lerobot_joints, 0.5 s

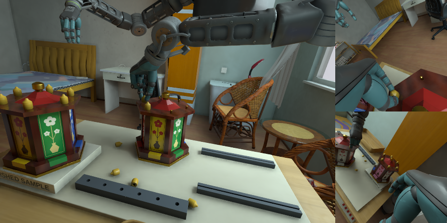R joints 35 49 -22 87 82 -80 -46, 571 -339 1146, 0 0 -100, 50 87 0, 63, tips 15 8 124, 23 86 125, 6 86 126, -10 40 66. L joints 40 42 -68 102 72 -51 -33, 444 72 984, 0 0 -100, -18 98 0, 5, tips 15 -32 124, 15 -61 125, 7 -44 66, -10 -41 58. Torso joints 553. Base. Camera 727 579 1143, -57 -75 -34, -81 58 8
{"right_j1.pos": 35.4, "right_j2.pos": 49.0, "right_j3.pos": -22.3, "right_j4.pos": 86.7, "right_j5.pos": 82.0, "right_j6.pos": -80.1, "right_j7.pos": -46.4, "right_grip.pos": 66, "right_thumb_x.pos": 15.2, "right_thumb_y.pos": 8.0, "right_thumb_z.pos": 124.1, "right_index_x.pos": 23.4, "right_index_y.pos": 85.6, "right_index_z.pos": 125.5, "right_middle_x.pos": 6.0, "right_middle_y.pos": 86.2, "right_middle_z.pos": 125.5, "right_ring_x.pos": -9.9, "right_ring_y.pos": 39.9, "right_ring_z.pos": 65.9, "left_j1.pos": 40.3, "left_j2.pos": 42.4, "left_j3.pos": -67.7, "left_j4.pos": 101.9, "left_j5.pos": 71.9, "left_j6.pos": -50.9, "left_j7.pos": -32.9, "left_grip.pos": 5, "left_thumb_x.pos": 14.8, "left_thumb_y.pos": -32.4, "left_thumb_z.pos": 124.3, "left_index_x.pos": 15.4, "left_index_y.pos": -61.0, "left_index_z.pos": 125.3, "left_middle_x.pos": 6.6, "left_middle_y.pos": -43.7, "left_middle_z.pos": 66.1, "left_ring_x.pos": -10.0, "left_ring_y.pos": -40.9, "left_ring_z.pos": 57.9, "t1.pos": 553.0, "forward.pos": 0.0, "left.pos": 0.0, "turn_left.pos": 0.0}

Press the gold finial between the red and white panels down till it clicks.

{"right_j1.pos": 35.4, "right_j2.pos": 48.9, "right_j3.pos": -22.3, "right_j4.pos": 86.7, "right_j5.pos": 82.0, "right_j6.pos": -80.1, "right_j7.pos": -46.4, "right_grip.pos": 66, "right_thumb_x.pos": 15.2, "right_thumb_y.pos": 8.0, "right_thumb_z.pos": 124.1, "right_index_x.pos": 23.4, "right_index_y.pos": 85.6, "right_index_z.pos": 125.5, "right_middle_x.pos": 6.0, "right_middle_y.pos": 86.2, "right_middle_z.pos": 125.5, "right_ring_x.pos": -9.9, "right_ring_y.pos": 39.9, "right_ring_z.pos": 65.9, "left_j1.pos": 40.5, "left_j2.pos": 42.5, "left_j3.pos": -67.6, "left_j4.pos": 102.3, "left_j5.pos": 72.0, "left_j6.pos": -51.2, "left_j7.pos": -32.6, "left_grip.pos": 16, "left_thumb_x.pos": 14.7, "left_thumb_y.pos": -26.1, "left_thumb_z.pos": 124.4, "left_index_x.pos": 14.9, "left_index_y.pos": -66.3, "left_index_z.pos": 125.4, "left_middle_x.pos": 6.6, "left_middle_y.pos": -43.7, "left_middle_z.pos": 72.6, "left_ring_x.pos": -10.0, "left_ring_y.pos": -40.4, "left_ring_z.pos": 63.9, "t1.pos": 553.0, "forward.pos": 0.0, "left.pos": 0.0, "turn_left.pos": 0.0}
